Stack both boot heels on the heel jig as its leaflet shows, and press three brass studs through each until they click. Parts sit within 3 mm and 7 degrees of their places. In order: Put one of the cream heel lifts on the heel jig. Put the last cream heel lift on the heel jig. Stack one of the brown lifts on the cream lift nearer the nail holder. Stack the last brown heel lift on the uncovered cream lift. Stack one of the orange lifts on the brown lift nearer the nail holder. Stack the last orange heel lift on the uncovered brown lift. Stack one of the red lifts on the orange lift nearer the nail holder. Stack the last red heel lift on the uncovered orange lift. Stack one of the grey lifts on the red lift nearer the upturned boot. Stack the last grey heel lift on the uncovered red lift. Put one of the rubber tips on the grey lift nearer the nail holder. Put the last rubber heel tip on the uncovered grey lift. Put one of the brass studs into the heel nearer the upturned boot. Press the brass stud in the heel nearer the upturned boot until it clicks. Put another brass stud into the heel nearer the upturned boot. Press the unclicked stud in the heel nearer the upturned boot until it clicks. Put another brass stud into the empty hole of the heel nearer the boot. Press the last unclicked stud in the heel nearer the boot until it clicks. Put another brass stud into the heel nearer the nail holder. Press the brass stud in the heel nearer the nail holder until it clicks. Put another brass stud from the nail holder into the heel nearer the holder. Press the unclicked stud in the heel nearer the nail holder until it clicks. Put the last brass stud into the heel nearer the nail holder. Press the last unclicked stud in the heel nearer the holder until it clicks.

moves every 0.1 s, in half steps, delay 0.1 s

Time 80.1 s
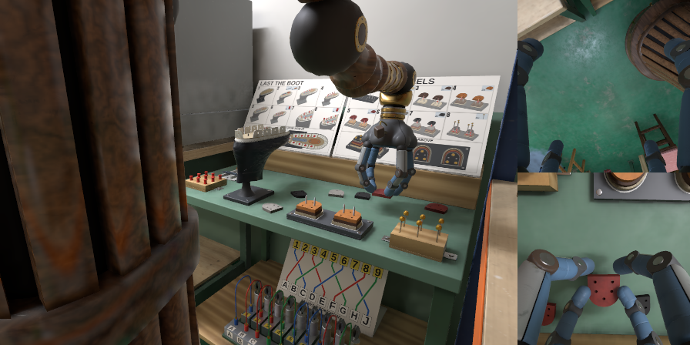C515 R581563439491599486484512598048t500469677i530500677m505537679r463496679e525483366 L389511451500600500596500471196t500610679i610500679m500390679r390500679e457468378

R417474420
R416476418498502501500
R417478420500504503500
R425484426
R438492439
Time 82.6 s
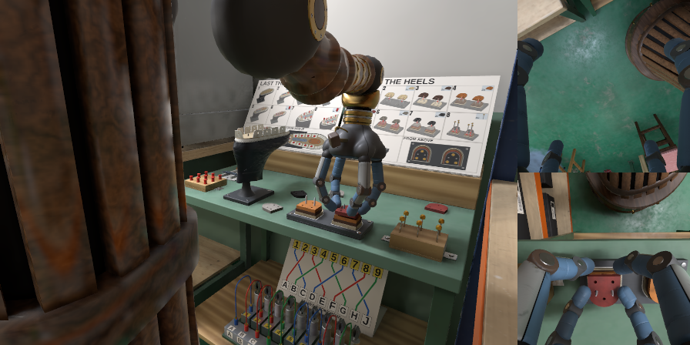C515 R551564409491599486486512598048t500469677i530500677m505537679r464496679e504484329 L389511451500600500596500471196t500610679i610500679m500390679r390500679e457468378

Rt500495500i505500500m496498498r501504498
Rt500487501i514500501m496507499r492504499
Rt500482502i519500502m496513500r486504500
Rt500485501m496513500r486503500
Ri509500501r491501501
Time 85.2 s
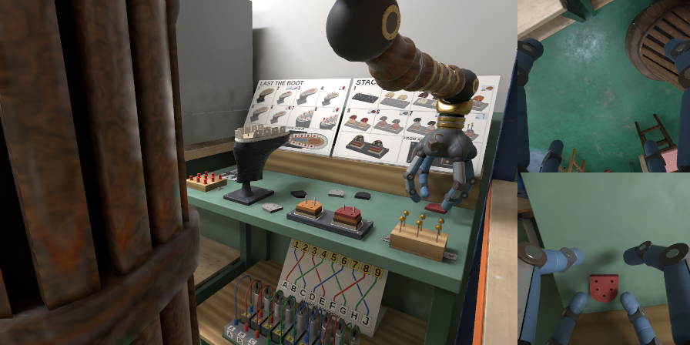C515 R618570438494600494500506600078t500451679i549500679m500549679r451500679e542476379 L389511452500600500596500471196t500610679i610500679m500390679r390500679e457468378

hold
R496498498500500497500
hold
R500500500
R500508500
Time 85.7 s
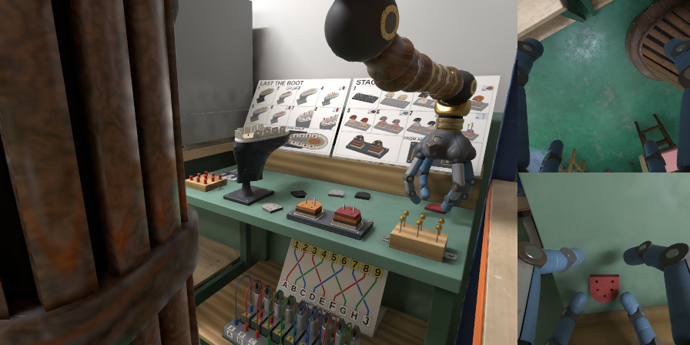C515 R618570438495600495500505600078t500451679i549500679m500549679r451500679e541476378 L389511451500600500596500471196t500610679i610500679m500390679r390500679e457468378

R497514500
R496516498
R497514500t500504500i498500501m500497500r504500500
Rt500510500i492500501m500491500r509500500
R500500500t500513500i488500500m500487500r513500500
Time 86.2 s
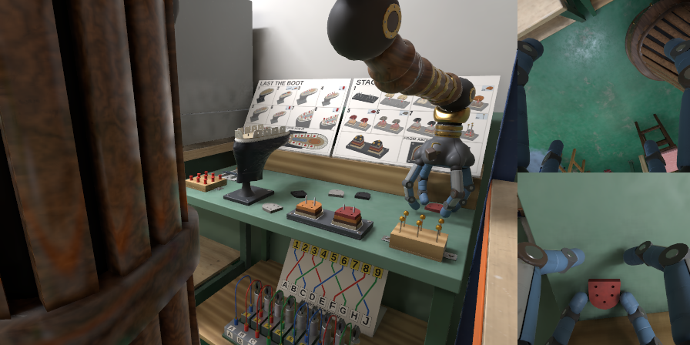C515 R618575438495600495500505600074t500454679i548500679m500548679r453500679e542476379 L389511451500600500596500471196t500610679i610500679m500390679r390500679e457468378

R501498502t500513500i487500500m500487500r513500500
R501498502t500513499i486500499m500486499r514501499
Rt500506500i487500500r508502499
Rt500506499i494500499m497498498r501503498
Rt500504500i495500500m496500498
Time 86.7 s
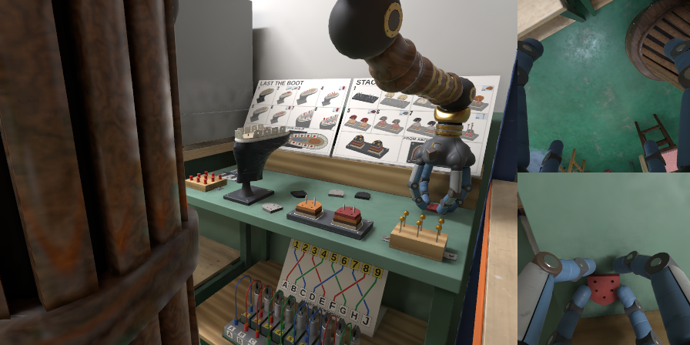C515 R619574439496600495500505600046t500471679i529500679m504537681r463496681e543475380 L389511451500600500596500471196t500610679i610500679m500390679r390500679e457468378

Rt500503499i497500498m496491497r510504497
Rt500502499i496500498m497488497r513503497
hold
Rt500501499i498500499
hold
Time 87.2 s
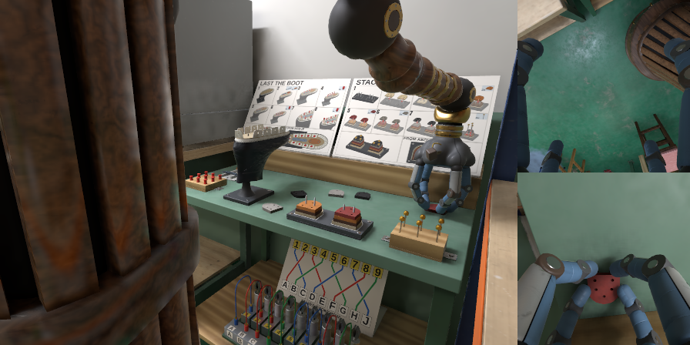C515 R619574439496600495500505600040t500475678i524500677m506535680r465494680e543475380 L389511451500600500596500471196t500610679i610500679m500390679r390500679e457468378

R496498498
R493490498
R481478495500498500500
R454468490
R425466485500498500500
R398468483500496500500
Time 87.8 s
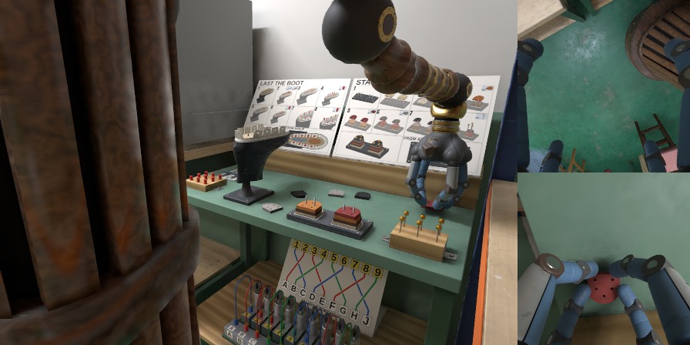C515 R614571438496600495500505600039t500476677i523500677m506535680r465494680e538478376 L389511452500600500596500471196t500610679i610500679m500390679r390500679e457468378

R382470482500494500500
R377472482
R377474482498496501500
R377476482500496503500
R376476480500496503500
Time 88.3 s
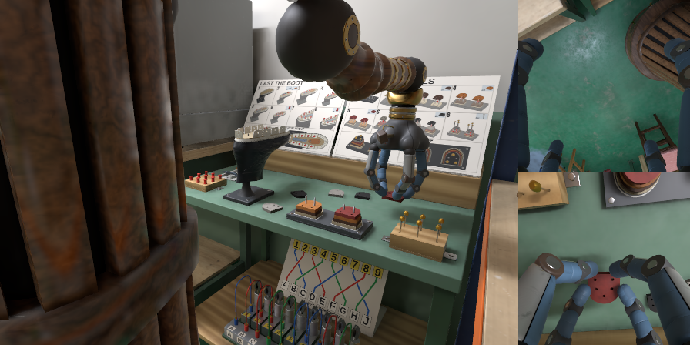C515 R583563433497600494495505600039t500476677i523500677m506535680r466494680e520485356 L389511451500600500596500471196t500610679i610500679m500390679r390500679e457468378

R376476480500494503500
R376478480
R376482480498496501500
R377486479498496501500
R388494480501496502500
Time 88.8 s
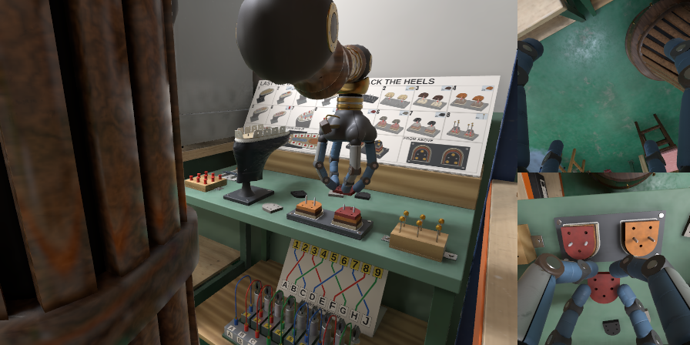C515 R550557428498600494491506599039t500476677i523500677m506535680r466494680e509485337 L389511451500600500596500471196t500610679i610500679m500390679r390500679e457468378

R408502483e477496464
R444508490500498503500
R478510497
R493506498
R499500498501500502500
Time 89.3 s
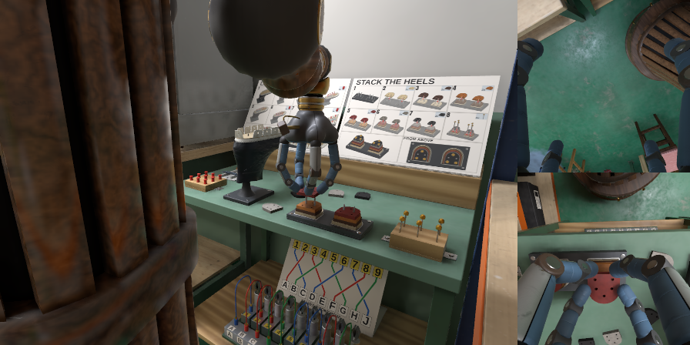C515 R530558424497600494489506599039t500476677i523500677m506535680r466494680e504485328 L388511451500600500596500471196t500610679i610500679m500390679r390500679e457468378

hold
hold
hold
R502498499497498502500
R506496501494498505500
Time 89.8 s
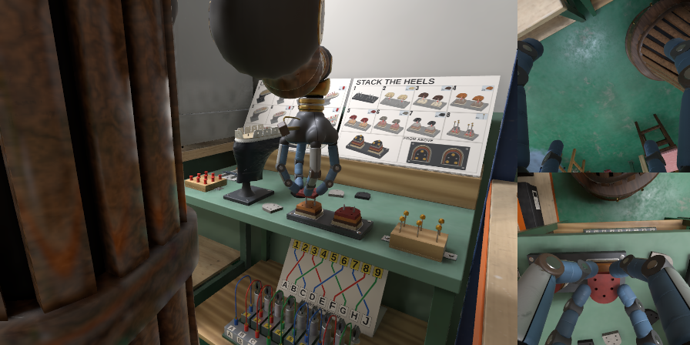C515 R530558424497600494489505599039t500476677i523500677m506535680r466494680e504484328 L389511451500600500596500471196t500610679i610500679m500390679r390500679e457468378

R506498501
R502502499
R498506497
R498508497
R499508498
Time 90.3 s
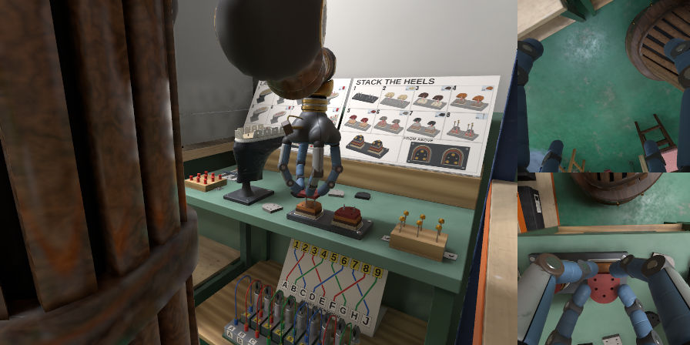C515 R531558424494599492488508599039t500476677i523500677m506535680r466494680e505485330 L389511452500600500596500471196t500610679i610500679m500390679r390500679e457468378

R500508500
R500514500
R499520498
R498518497
R499514498
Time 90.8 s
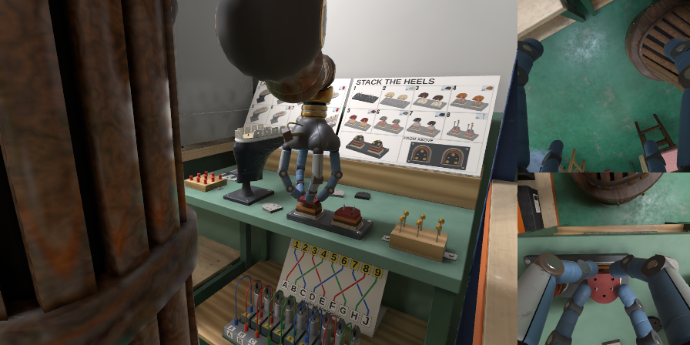C515 R531562424494599491488508599039t500476677i523500677m506535680r466494680e505485331 L389511452500600500596500471196t500610679i610500679m500390679r390500679e457468378

hold
Rt500499500m496491497r509504497
Rt500494501i506500501m496496498r503504498
Rt500483502i517500502m496506499r493504499
Rt500478502i524500502m496513499r486504499
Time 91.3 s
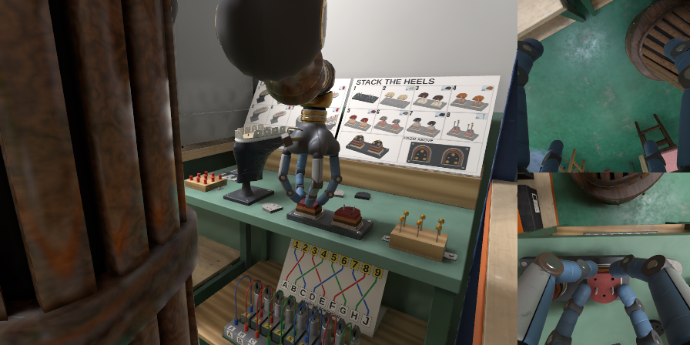C515 R531564424495599492488508599041t500474677i524500677m507535680r466494680e505485331 L389511451500600500596500471196t500610679i610500679m500390679r390500679e457468378

R499500498t500482500i520500501m496514499r486504499
Rt500491500m496510500r490503500
Rm497504500
Rt500499500r499501500
hold
